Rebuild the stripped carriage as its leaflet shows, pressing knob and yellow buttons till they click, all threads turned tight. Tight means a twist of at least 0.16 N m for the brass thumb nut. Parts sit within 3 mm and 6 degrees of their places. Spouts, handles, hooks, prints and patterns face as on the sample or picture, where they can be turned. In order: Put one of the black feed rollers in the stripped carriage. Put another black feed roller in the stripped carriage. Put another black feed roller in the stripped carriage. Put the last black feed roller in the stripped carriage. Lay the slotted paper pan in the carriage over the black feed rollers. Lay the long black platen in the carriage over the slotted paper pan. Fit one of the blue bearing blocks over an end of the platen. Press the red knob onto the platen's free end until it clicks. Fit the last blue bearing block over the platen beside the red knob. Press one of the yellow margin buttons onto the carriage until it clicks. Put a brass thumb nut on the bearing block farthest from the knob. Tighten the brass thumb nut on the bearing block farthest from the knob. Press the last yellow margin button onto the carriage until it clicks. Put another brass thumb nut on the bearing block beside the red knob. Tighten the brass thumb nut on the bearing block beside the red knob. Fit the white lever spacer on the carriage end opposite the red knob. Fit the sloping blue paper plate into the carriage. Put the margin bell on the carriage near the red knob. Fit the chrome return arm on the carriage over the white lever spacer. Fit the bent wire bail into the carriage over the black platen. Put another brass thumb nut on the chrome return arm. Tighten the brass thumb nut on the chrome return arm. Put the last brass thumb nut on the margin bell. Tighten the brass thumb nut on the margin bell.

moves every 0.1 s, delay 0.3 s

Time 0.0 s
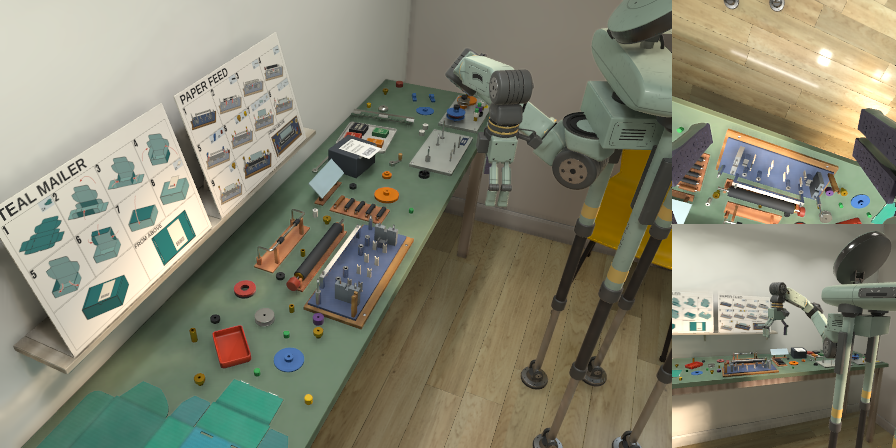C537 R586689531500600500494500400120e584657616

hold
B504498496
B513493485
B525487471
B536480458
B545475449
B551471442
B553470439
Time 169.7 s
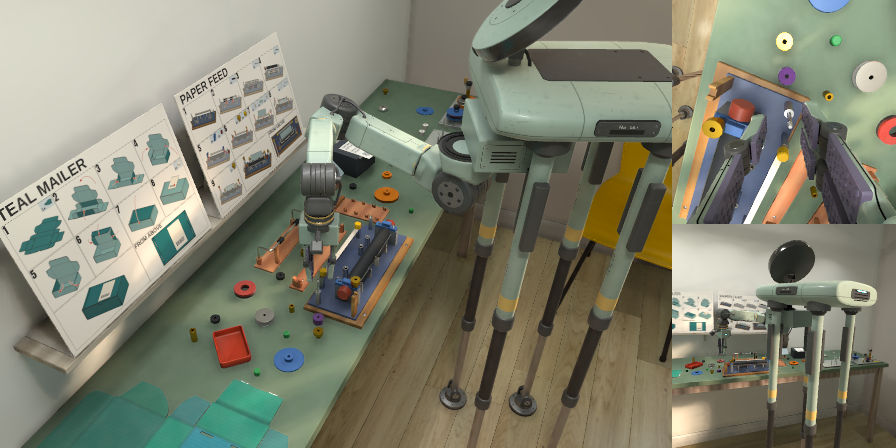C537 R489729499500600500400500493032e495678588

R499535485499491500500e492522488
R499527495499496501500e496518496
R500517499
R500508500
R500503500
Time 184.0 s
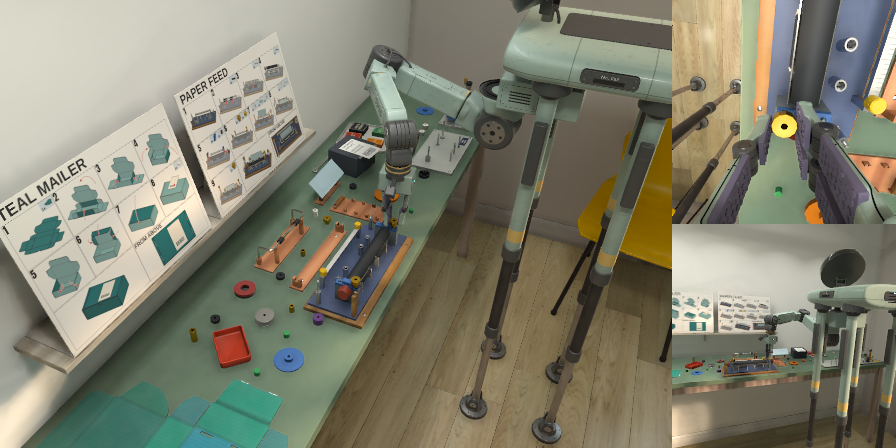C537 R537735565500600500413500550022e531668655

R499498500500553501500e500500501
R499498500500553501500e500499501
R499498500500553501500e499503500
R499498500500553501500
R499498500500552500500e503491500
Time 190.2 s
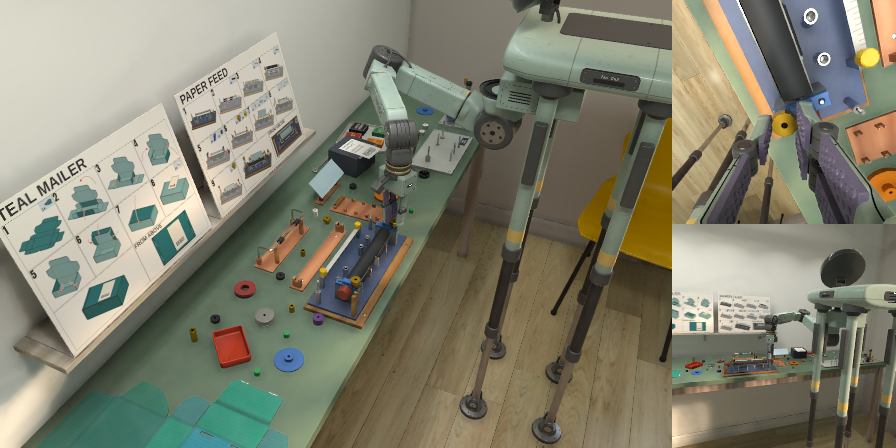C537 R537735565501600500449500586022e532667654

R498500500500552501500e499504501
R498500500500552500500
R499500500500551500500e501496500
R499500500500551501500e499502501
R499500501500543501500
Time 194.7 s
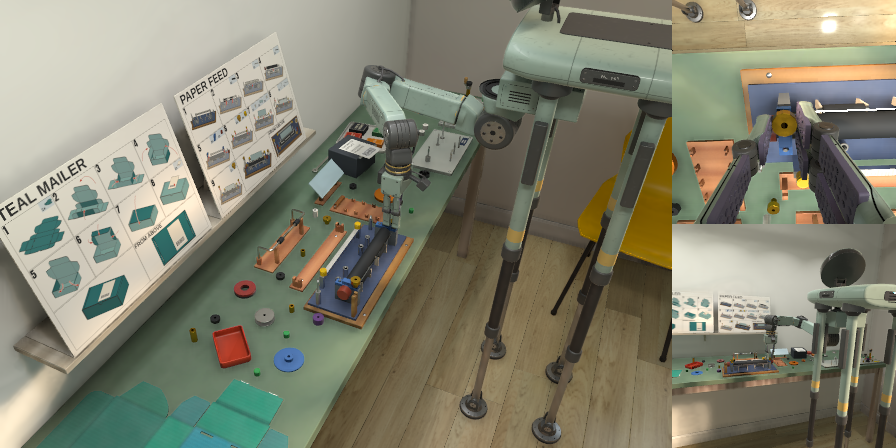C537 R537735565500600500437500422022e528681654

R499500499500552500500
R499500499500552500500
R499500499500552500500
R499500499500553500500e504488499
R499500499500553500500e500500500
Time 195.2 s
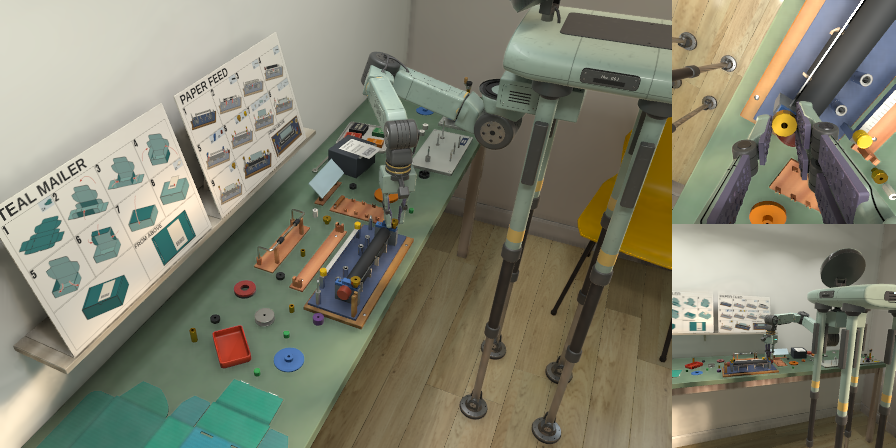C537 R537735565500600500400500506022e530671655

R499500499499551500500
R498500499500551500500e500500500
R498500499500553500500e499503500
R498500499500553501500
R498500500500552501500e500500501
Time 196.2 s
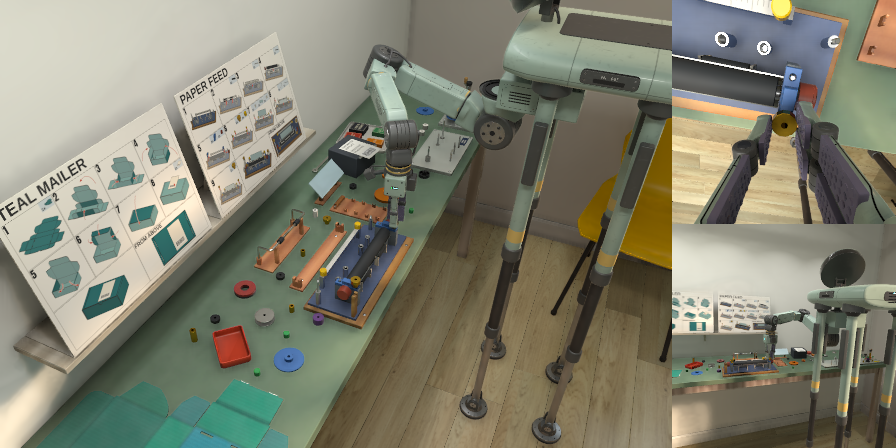C537 R537735564500600500544500590022e531668654

R499500501500533500500e504490500
R499500501500519500500
hold
hold
hold
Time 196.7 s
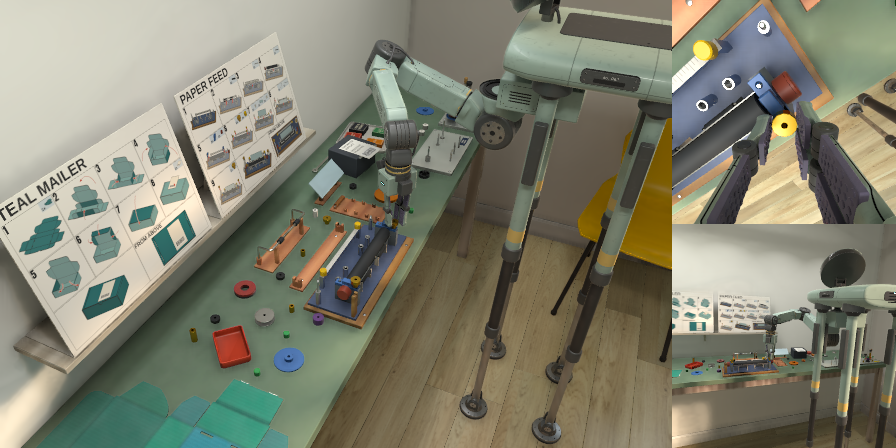C537 R537735564500600500591500542022e533665654

R499500500500487500510
R499500500500472500507
R500500501500460501500
R501500500500452500500e493520501
R500500500500449500500
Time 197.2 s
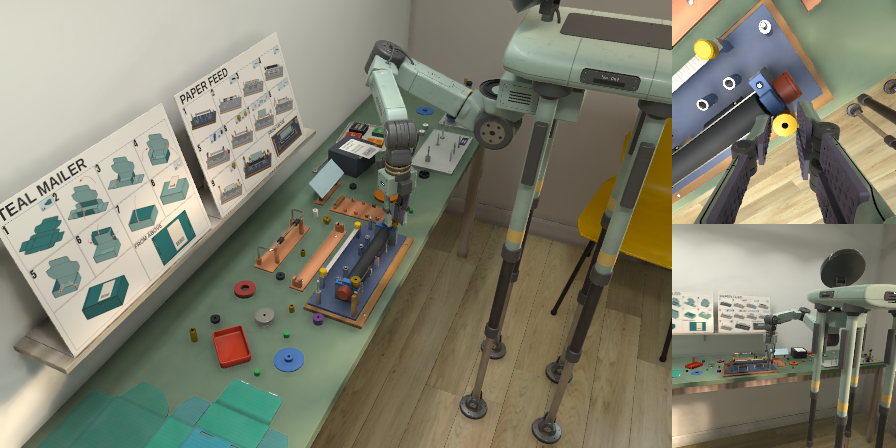C537 R536735564500600500582500557029e532666655

R500501500500448500500
R500500500500448501500
R500500500500449501500
R500500500501448500500e495516498
R500500500501448500500
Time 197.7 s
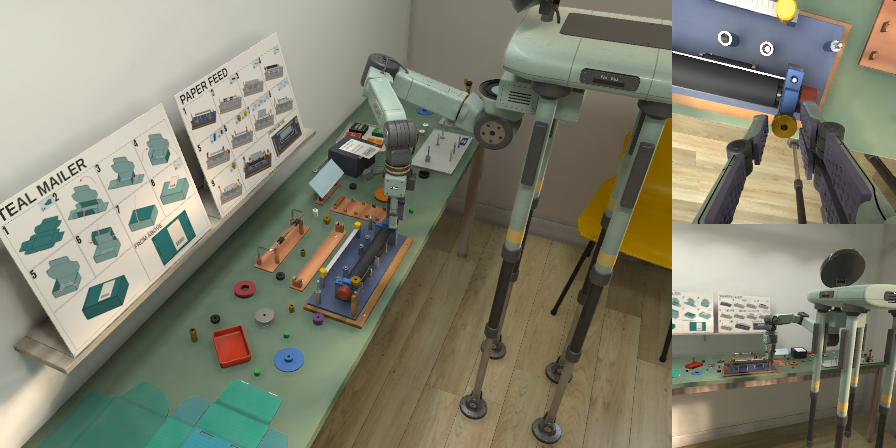C537 R536735565500600500502500600029e529676655

R500500500500448500500
R500500500500448500500
R500500500500449500500e496516497
R500500500500448500500
R500501500500449500500e500501500
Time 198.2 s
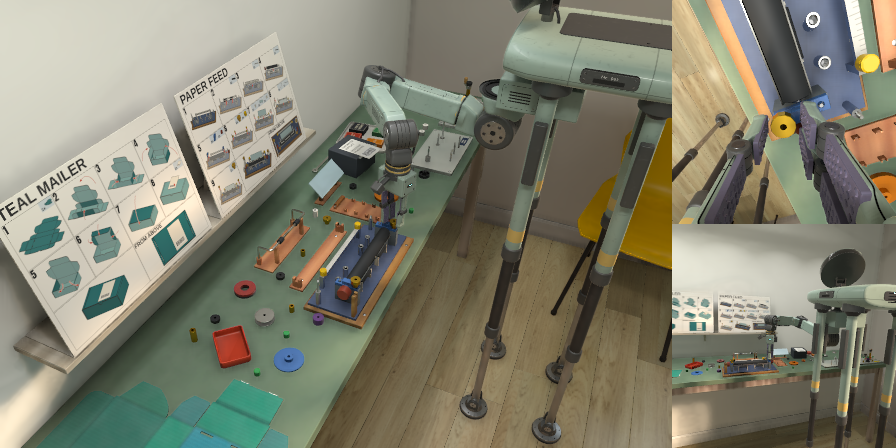C537 R537735565500600500418500558029e527684654

R500501500500448500500e501494500
R500500500500448500500
R500500500500449500500
R500500500500448500500e501495500
R500500500500448500500
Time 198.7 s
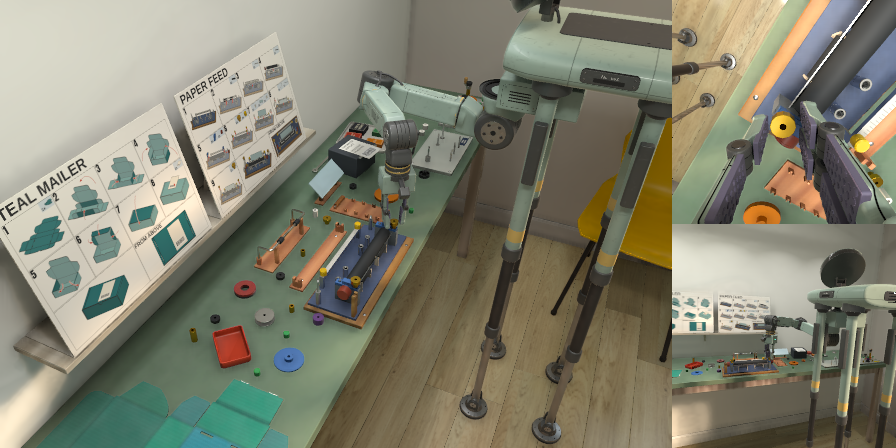C537 R536735565500600500406500466029e526686654

R500499500500448501500
R500500500500448500500
R500500500500449500500e501495500
R500500500500449500500e501491501
R500500500500456500500
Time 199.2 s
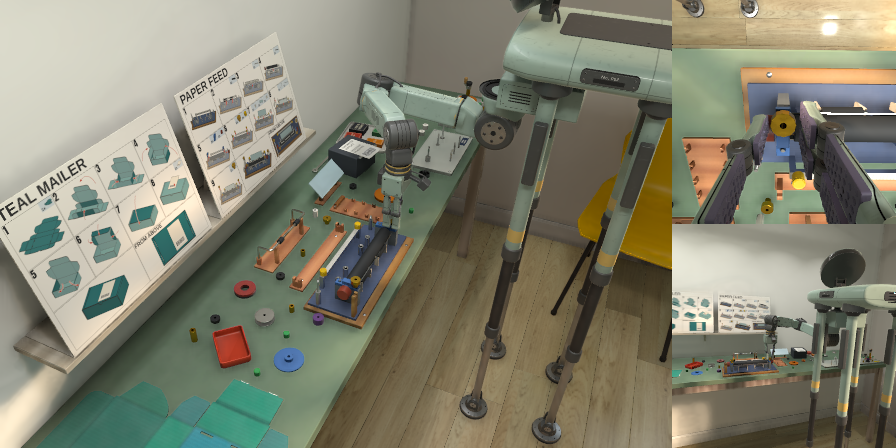C537 R536735565500600500475500403029e526688653

R500500500500469500488
R500500500500494500500
R500500500500520500500
R500500500500538500500
R500500500500548500500
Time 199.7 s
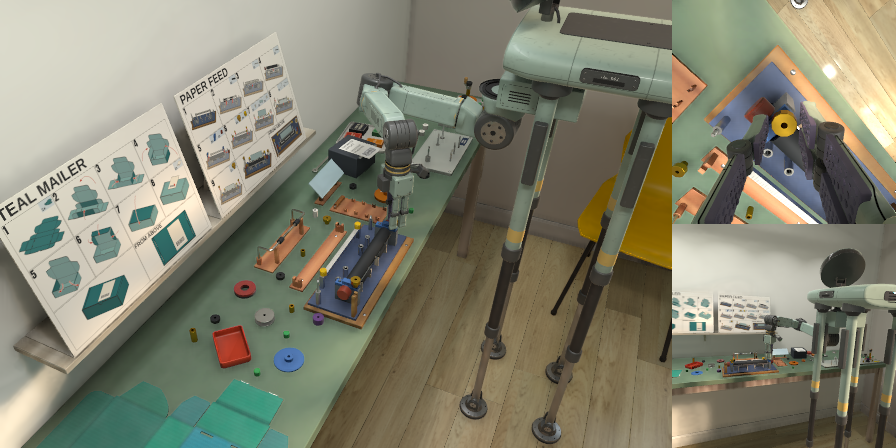C537 R536735565500600500536500407024e526687653

R500500500500552500492
R500500499500552500500
R500500499500552500500
R500500499500552500500
R500500499500551500500
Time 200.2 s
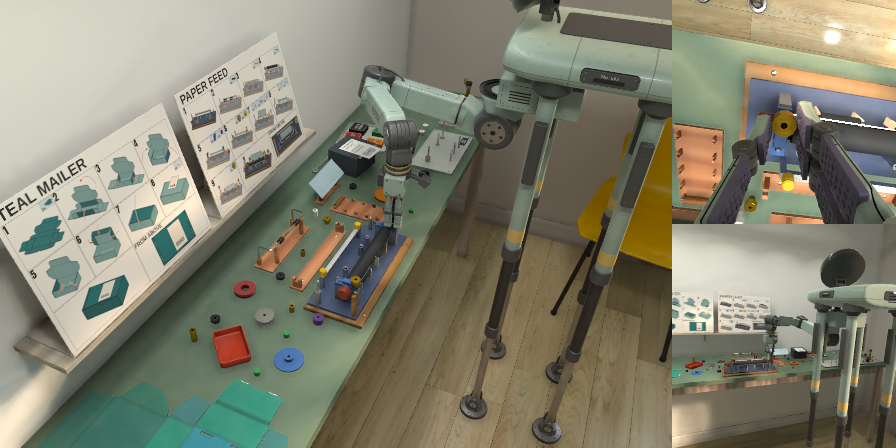C537 R537735565500600500454500411022e528680654

R500500499500552500500
R500500499500553500500
R499500499500552500500
R499500499500551500500e505486499
R499500499500552500500e500501500
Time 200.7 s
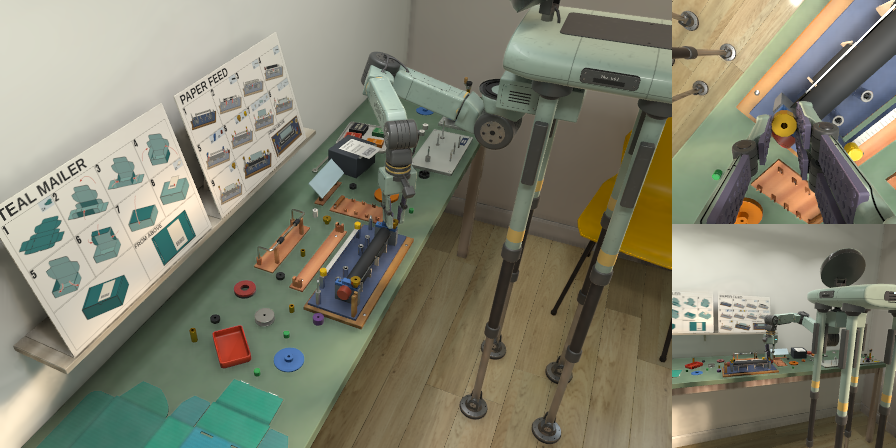C537 R537735565500600500401500488022e530671655

R499500499500552500500e499502500
R499500499500552500500e501496500
R499500499499552500500e499502500
R499500499500552500500
R499500499500551500500e500500500
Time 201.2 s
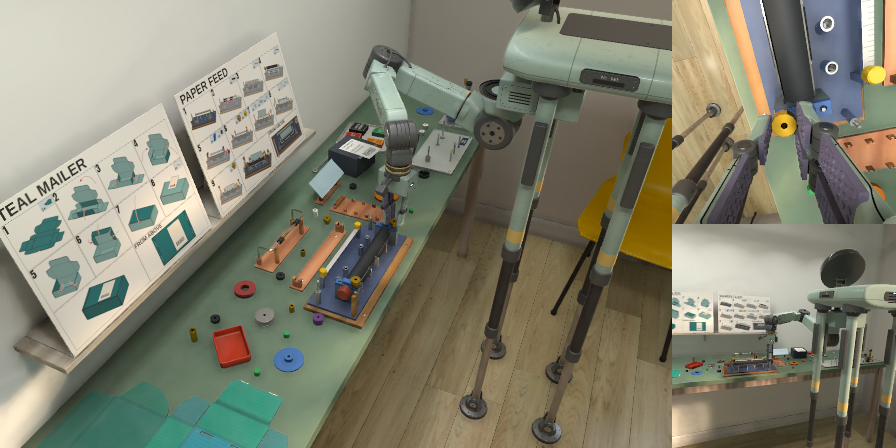C537 R537735565500600501434500575022e531668654

R499500500500552501500e499505501
R499500500500551501500e500501501
R499500500500551500500e499503500
R499500500500551500500e500498500
R500500500500489500500e501498500
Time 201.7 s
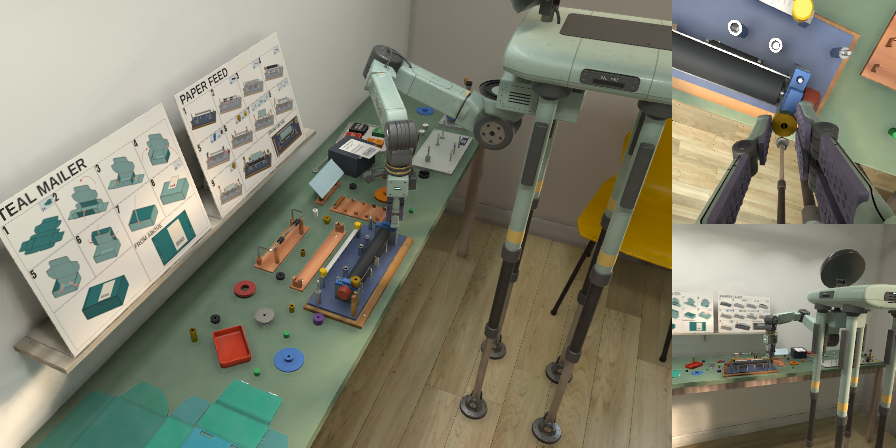C537 R537735565500600500526500597022e531668654

R501500500500468500500
hold
hold
R501500500500499500504
R501500500500501500500
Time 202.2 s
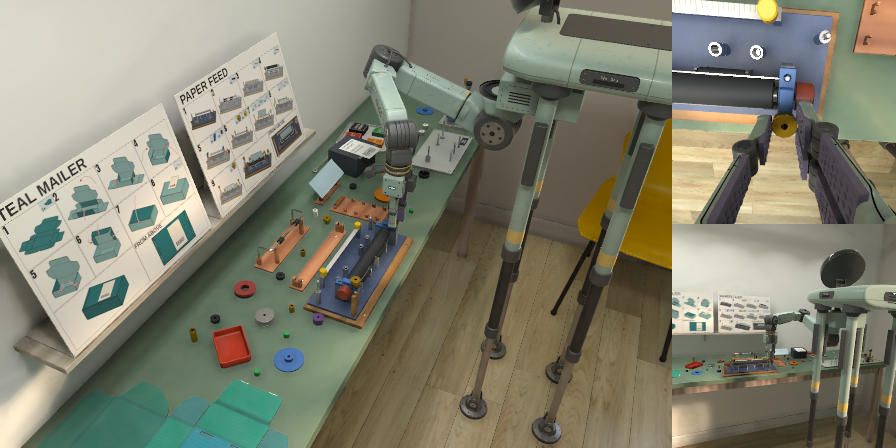C537 R537735565500600500535500594022e531668655

R501499500500506500500
R501499500500511500500
R501499500500513500500
R501499500500511500500
hold
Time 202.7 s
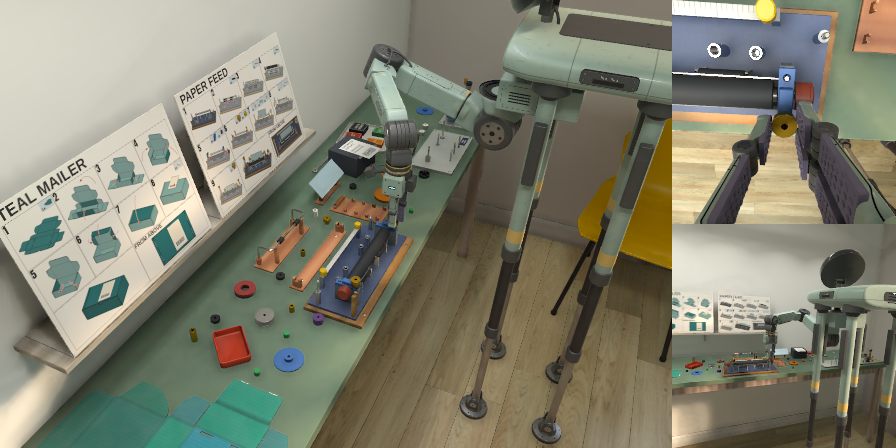C537 R537735565500600500542500591022e532667654

R501499500500503499500
hold
hold
R501499500500501500510
R501499500500501500508
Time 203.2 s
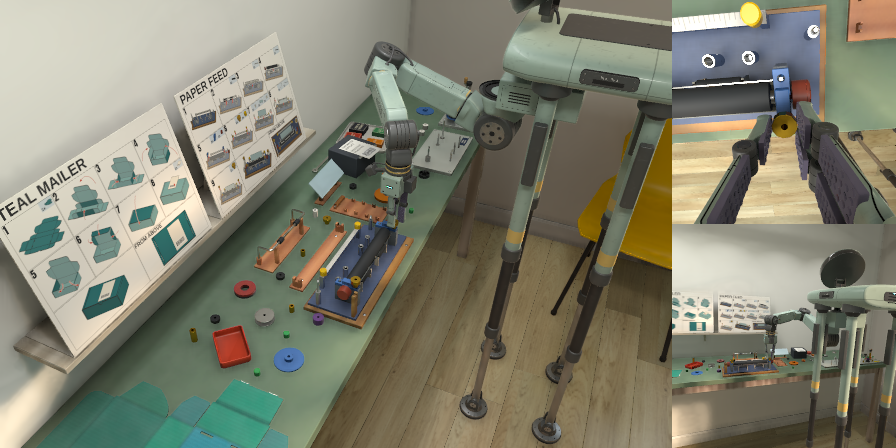C537 R537735565500600500550500586022e532666655

hold
hold
hold
hold
hold
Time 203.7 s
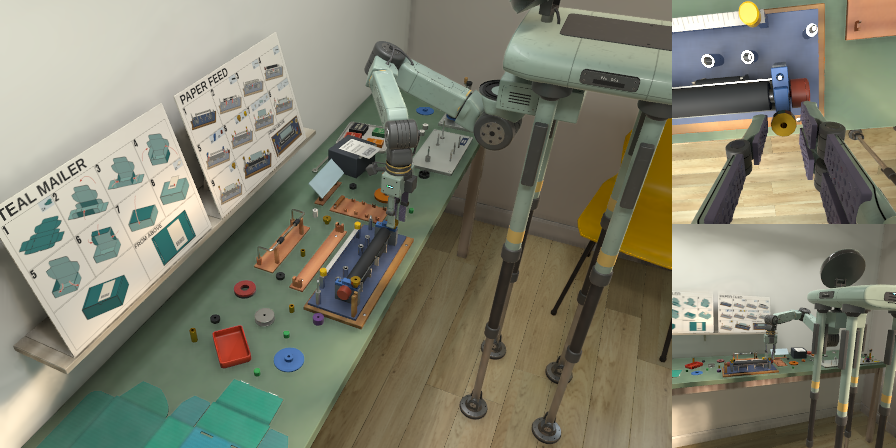C537 R537735565500600500551500586030e532666655

hold
hold
R500499500
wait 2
R500499500
R499492500500498500500e497508501
R497486502500495500495e495515502
R489488507501486500500e496517506
R482493513502476500500
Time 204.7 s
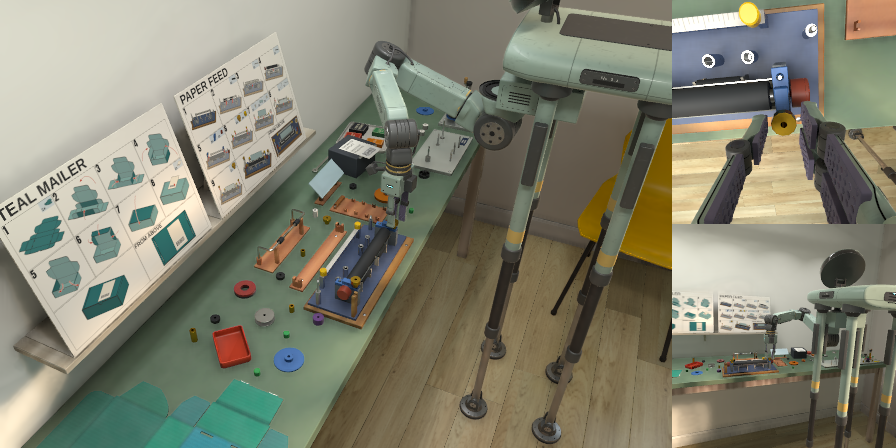C537 R537733565500600500550500587030e532667655

R478499516502470500500
R476503516501467500500
R476505516502467500500
R476506517502466500500
R475507517502466500500
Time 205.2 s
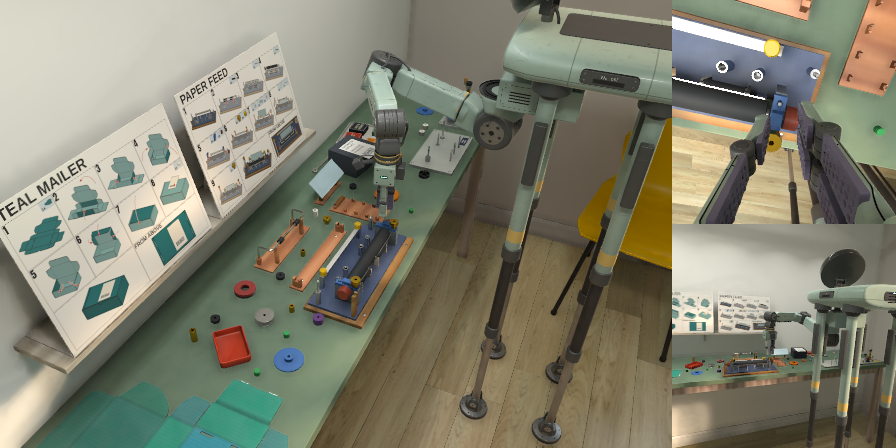C537 R527730571500600502508498600025e531675660

R475508518502466500500
R476507517502466500500
R476507517503467499500
R476507517503467499500e504498506
R476507517502467499500e505494506
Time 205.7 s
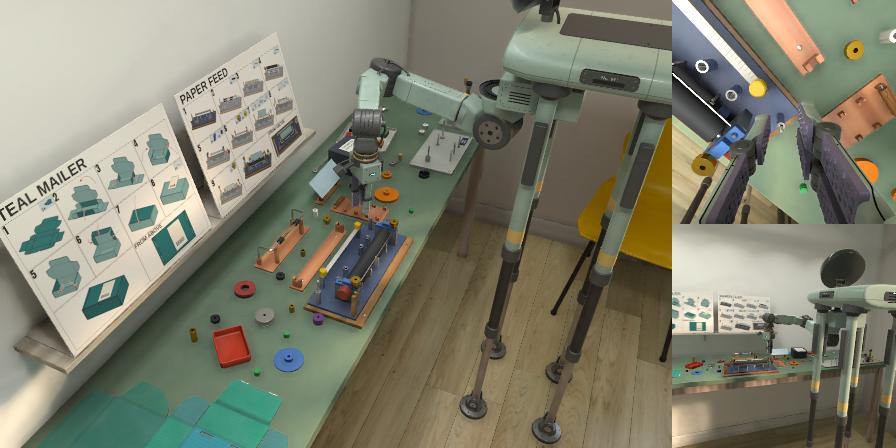C537 R514734580498600505447495585025e533682666

R475506517502466499500
R476507517502466498500
R476508517503466498500
R476508517503467499500
R475508517503467498500
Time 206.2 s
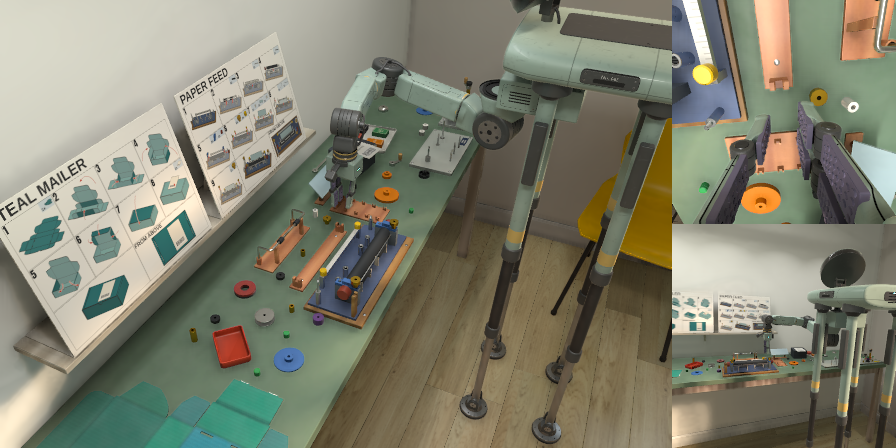C537 R501738590498600508407495537025e534683669

R475510517502468498500
R477513515502471498500
R480515513502476498500
R486515508502485499500
R493514504501494500500
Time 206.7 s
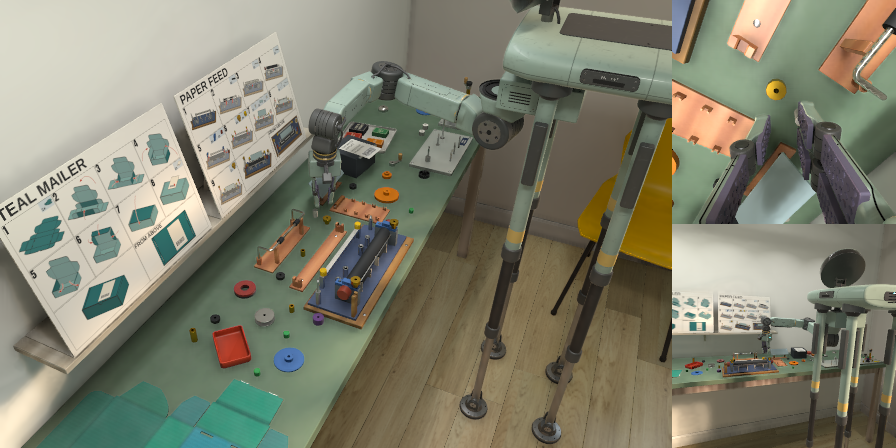C537 R487743599497599510402499479025e535687670

R498508501
hold
hold
hold
R500506501
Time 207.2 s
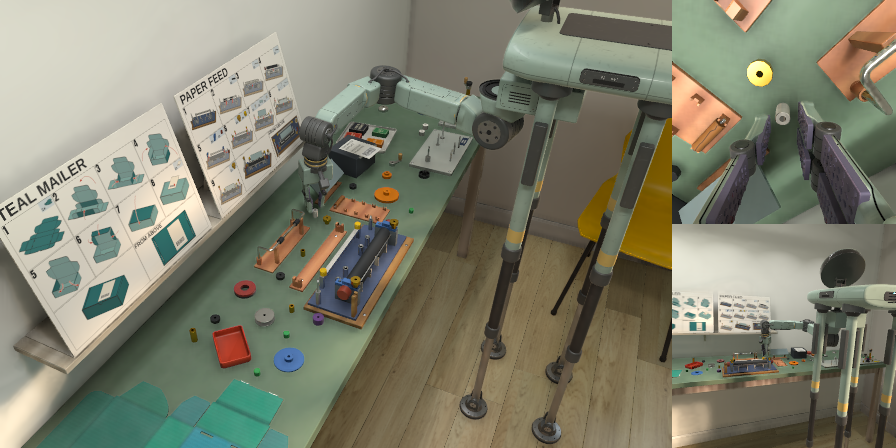C537 R483749601496599512406500466025e534690670

R501512501
R501515501
R500512500
R500507500
hold
hold
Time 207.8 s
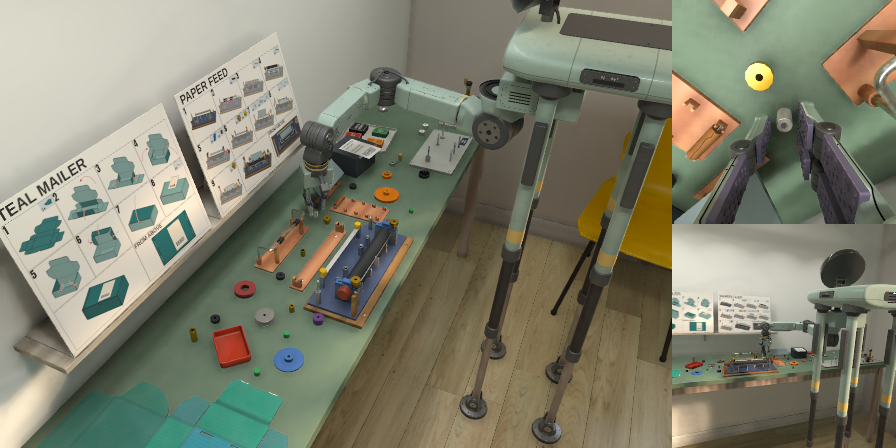C537 R483754602496599512406500466025e534692671

R500500500500500500475
hold
hold
hold
hold
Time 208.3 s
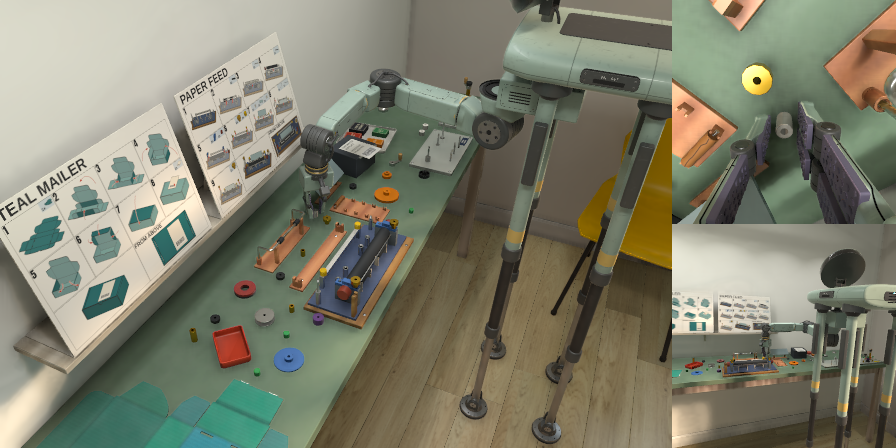C537 R483755602496599512406500466020e534692671

hold
hold
hold
hold
hold
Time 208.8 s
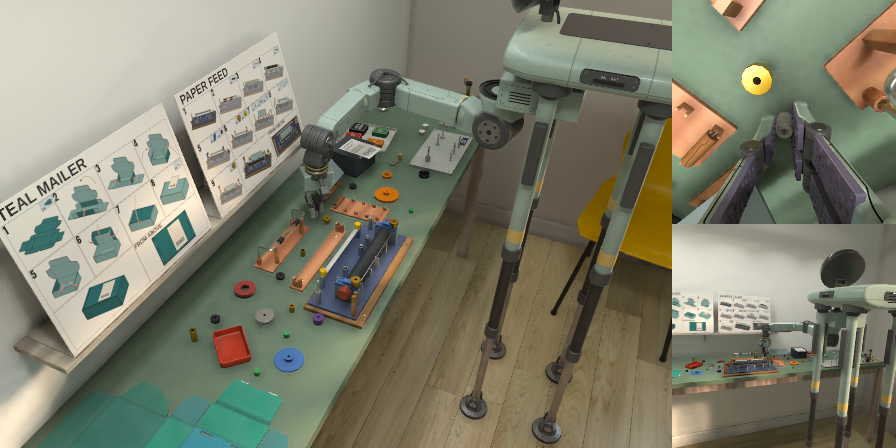C537 R483755602496599512406500466013e534692671

R501492499500499500500
R502482495500498500500
R503473484500495500500
R504467470500491500500e490488481
R505468457500487499500
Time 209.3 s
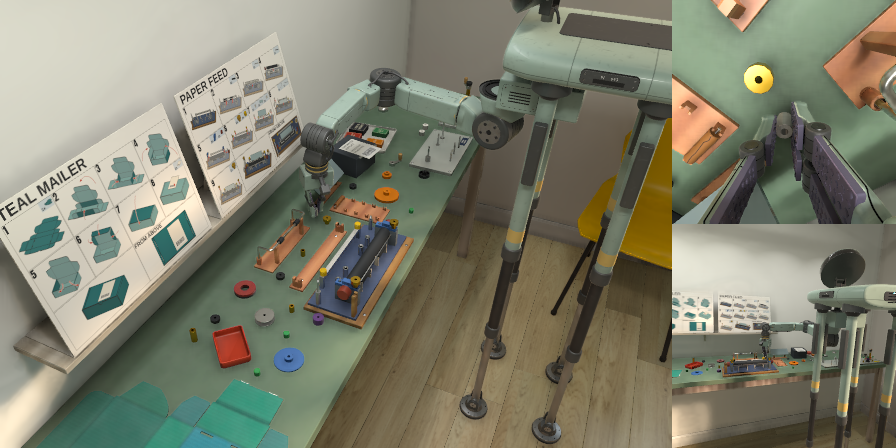C537 R484751601496599511407500464013e534691670

R504471448499484499500
R503475443499482500500
R503479440499481500500
R503482440499481500500
R503483439499480500500
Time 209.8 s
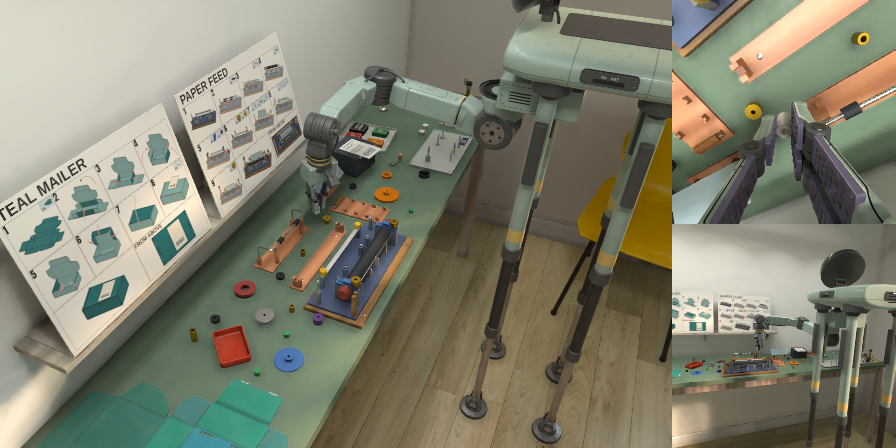C537 R486735577494599509419501442013e527683653

R503483439499480501500
R502483440500480501500
R502485440500480501500
R502487439499480501500
R502491439499480501500
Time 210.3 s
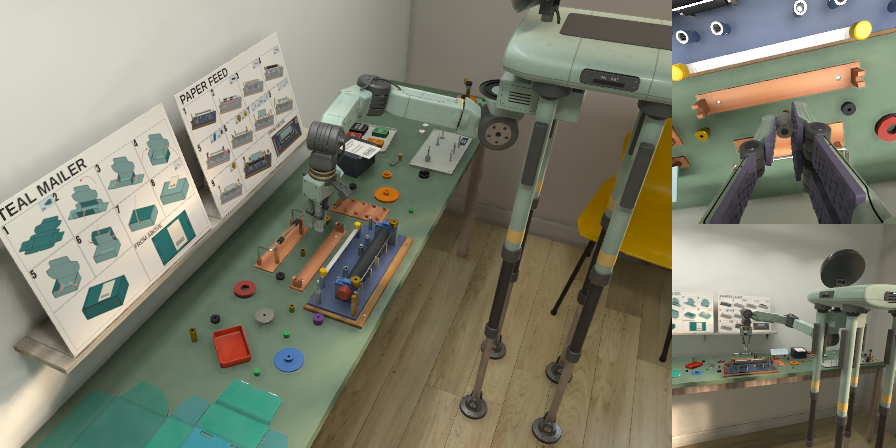C537 R488725544492599506445501416013e522678624

R502497441500481502500
R502508452500485502500
R501517465500489502500
R499520483499494501500
R499517494
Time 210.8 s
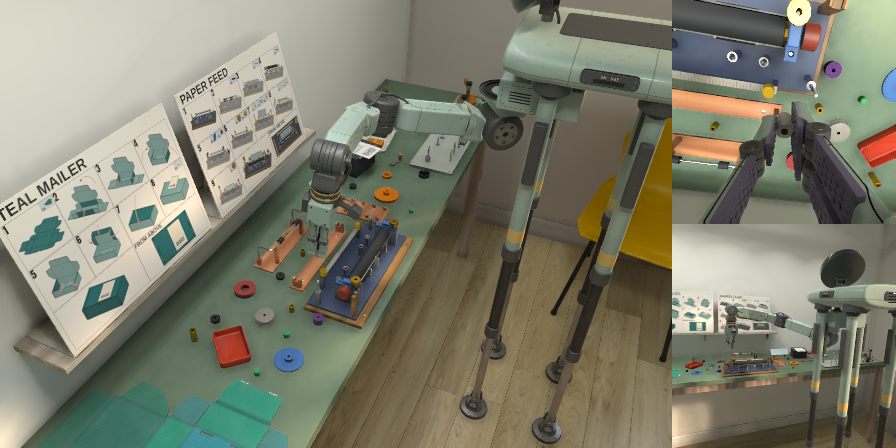C537 R490722513489599503477501403013e527677594

R499509500
R499503501500500500500
hold
R500500500
hold
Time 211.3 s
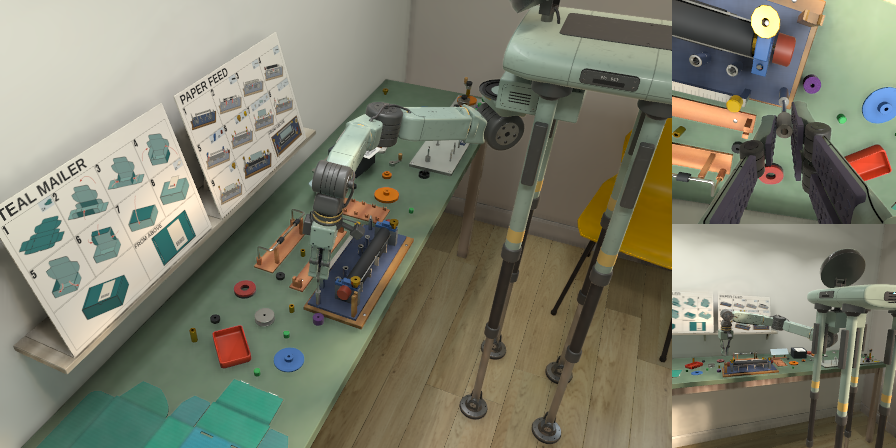C537 R489729508488599502483500401013e527681591

R500501500
R499502501
R499504501
R499505500
R500505500
R500505500
R500506500
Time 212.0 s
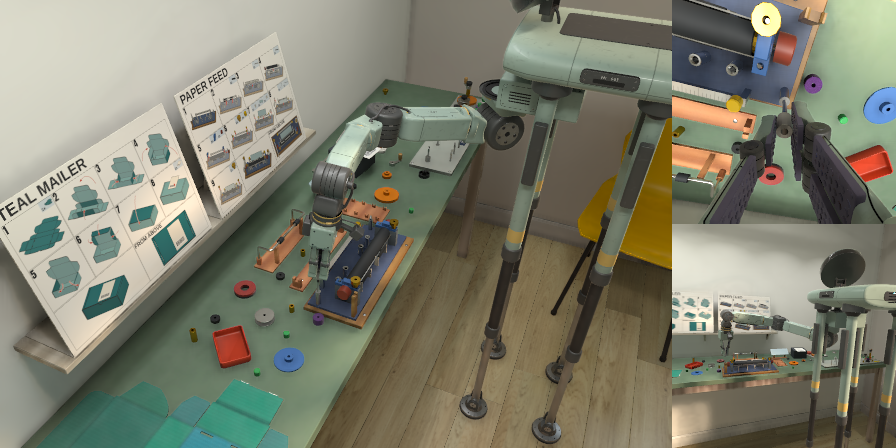C537 R489730508488599502483500401013e527682591

R500506500
R500506500
R500507500
R500500500
hold
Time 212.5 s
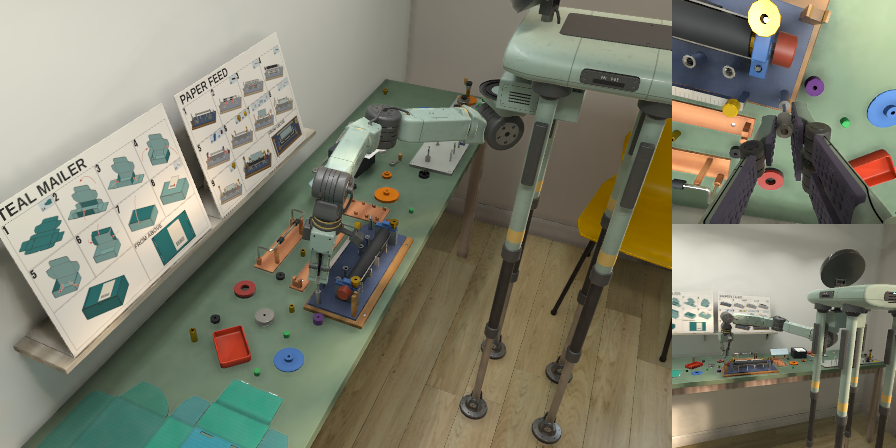C537 R489733508488599502483500401013e527683591

hold
R500499500
hold
hold
hold
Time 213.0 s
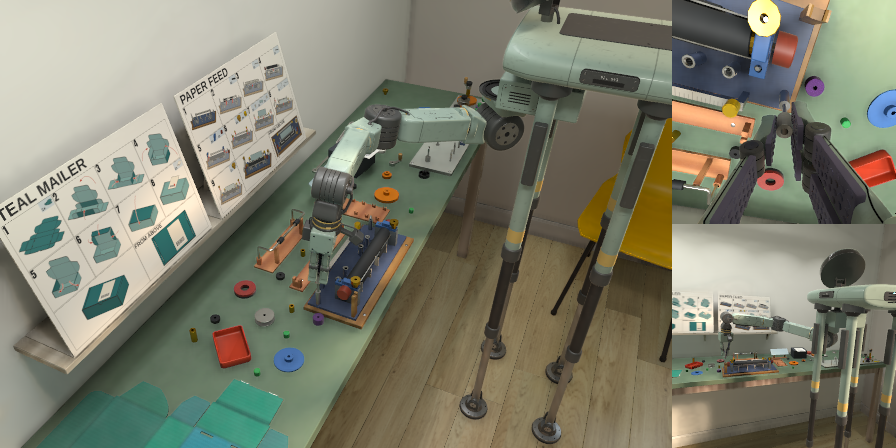C537 R489733508488599502483500401013e527683591

R500499500
hold
R500502500
R500505500
R500506500
R500509500
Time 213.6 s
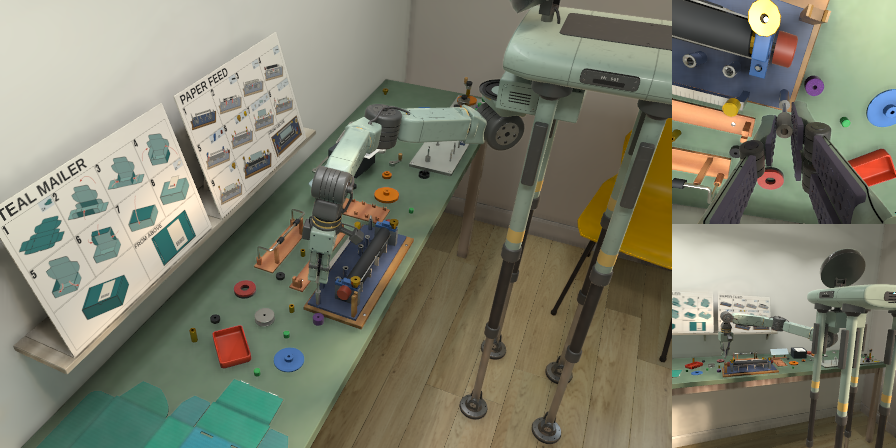C537 R489732508488599502483500401013e527683591

R500500500
hold
hold
hold
R500499500
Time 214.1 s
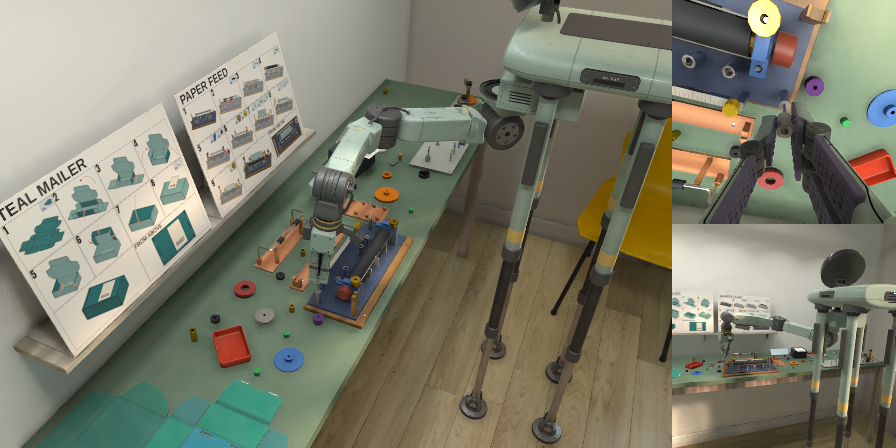C537 R489733508488599502483500401013e527683591

hold
R500499500
hold
R499501500
R499503500
R500505500
R500506500
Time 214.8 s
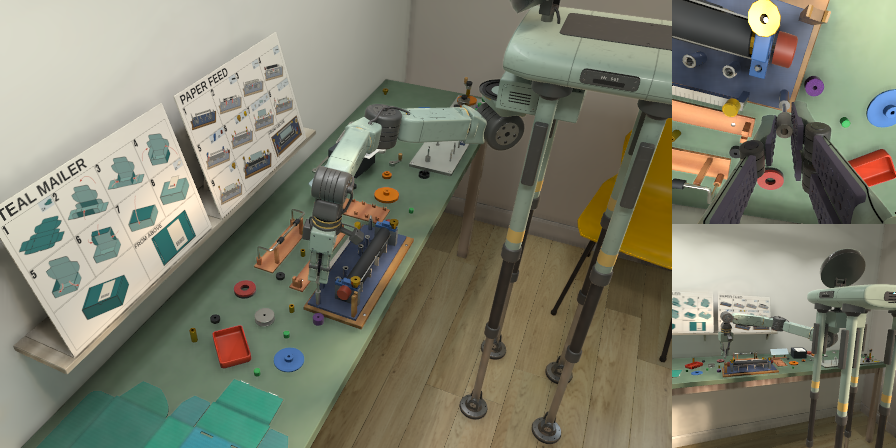C537 R489732508488599502483500401013e527683591

R500506500
R500506500
R500506500
R500506500
R500506500
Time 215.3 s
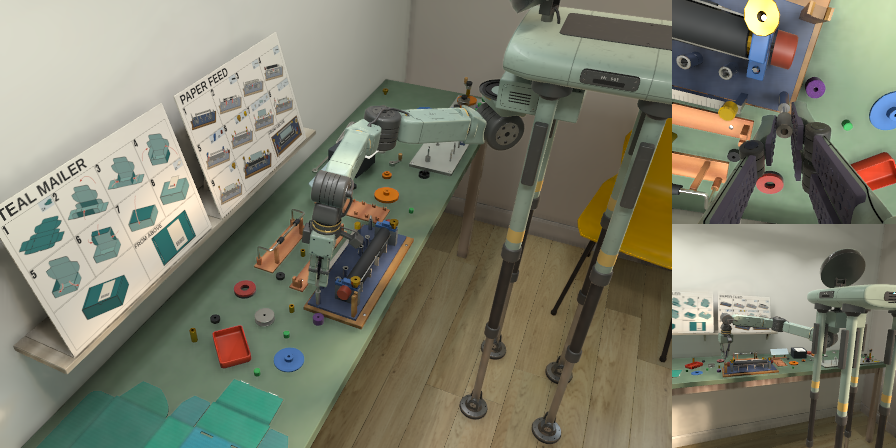C537 R489735508488599502483500401013e527684591

R500506500
R500506500
R500505500
R500505500500500500510
R500503500500500500508
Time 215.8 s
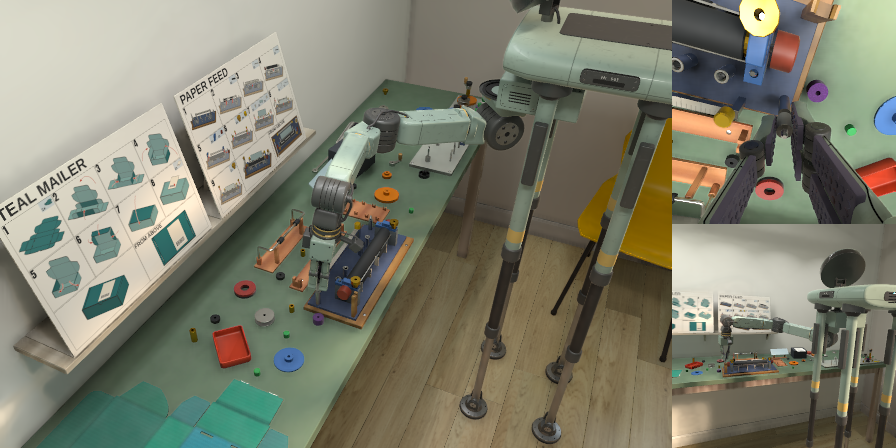C537 R489739508488599502483500401013e526686592

hold
hold
hold
hold
R500491500
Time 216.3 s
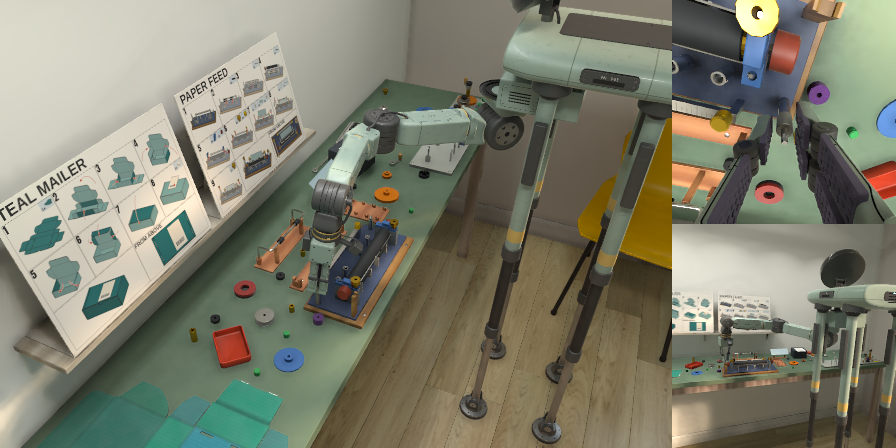C537 R489740508488599502483500401021e526686592

R502480502500501500540
R508469513497507500540
R516465527493515500540
R523469543489523499540
R530478553487529498540
R533487558486531496539
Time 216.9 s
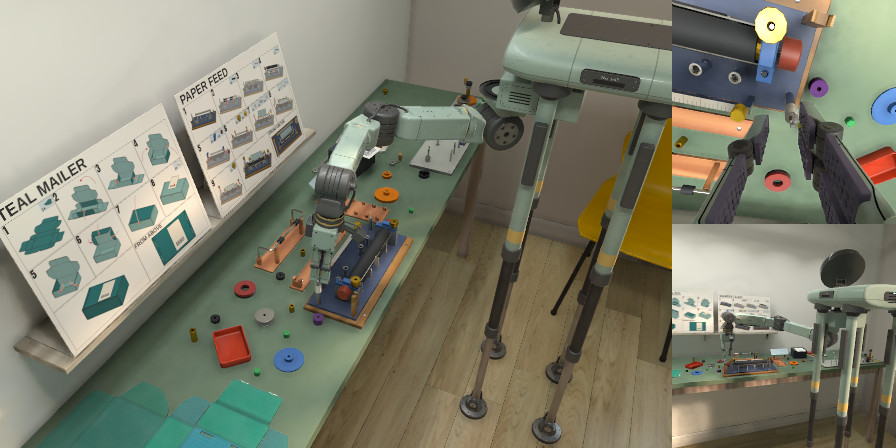C537 R492728514488599498472495404035e524680601

R535492559485532494500e504510582
R535496560485532492500e512515582
R535498561485532491500e520518580
R535499561485532489500e529521581
R533500560485531488500e538524578
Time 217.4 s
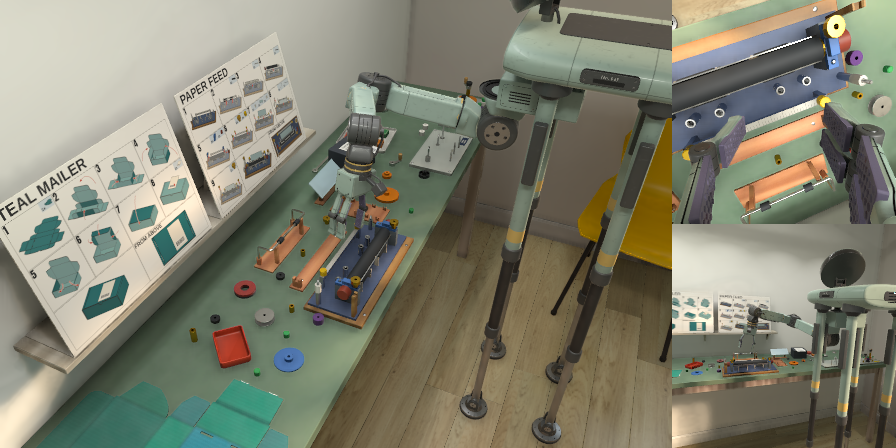C537 R510721544487597478425476438080e525681645

R530501562484531486500e549532577
R526500562483530485500e559539573
R519500555484527485500e561542558
R513500547486522486500
R507500533490515490500
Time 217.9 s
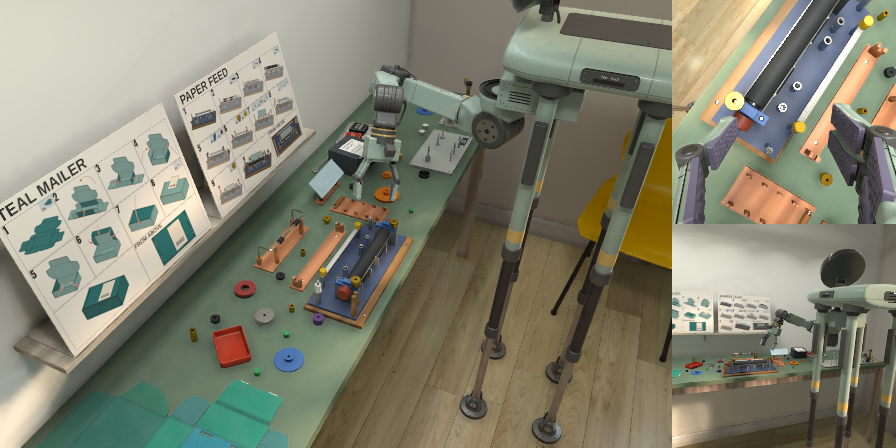C537 R526721577488589457401486497083e548697687

R504501523493511493500
R502500512496506496500
hold
hold
hold
